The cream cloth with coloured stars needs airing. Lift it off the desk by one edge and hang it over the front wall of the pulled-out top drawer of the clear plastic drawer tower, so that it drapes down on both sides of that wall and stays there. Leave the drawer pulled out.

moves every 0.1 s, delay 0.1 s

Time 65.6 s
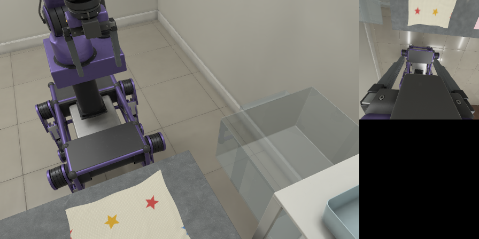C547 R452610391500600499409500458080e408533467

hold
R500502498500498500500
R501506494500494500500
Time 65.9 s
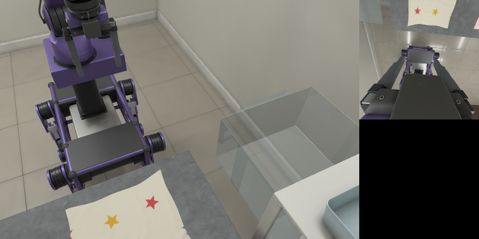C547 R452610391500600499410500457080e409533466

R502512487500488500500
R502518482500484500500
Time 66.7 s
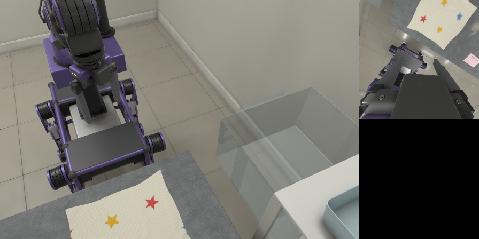C547 R454632371500600500443500418080e417539446

R503535476500482499500
R502536477500482500500
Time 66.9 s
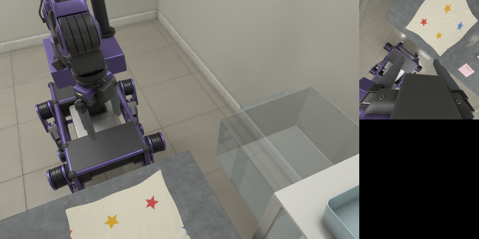C547 R455639366500600500455500411080e419543439

R502537479499481500500
R503537481499481500490
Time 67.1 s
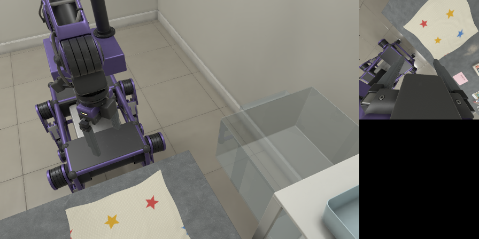C547 R455648361500600500469500405080e420547433

R502538483500481500500
R502539484500481500482
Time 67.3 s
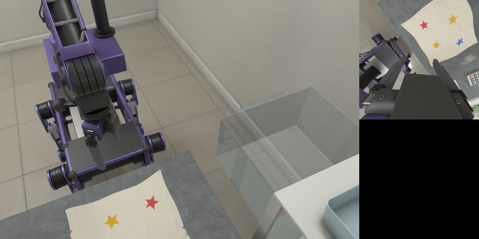C547 R456656357500600500483500401070e421551426

R501540487499482500500
R501540489499482499490
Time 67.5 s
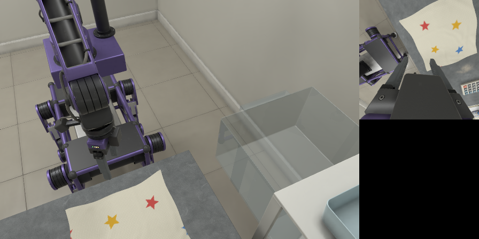C547 R456665354500600500497500400060e422556421

R501539492500481499500
R501537493500481500500
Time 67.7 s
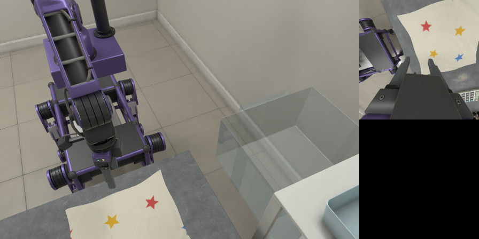C547 R456674352500600500512500401050e422560416

R501532496500481500500
R500527498500482500500
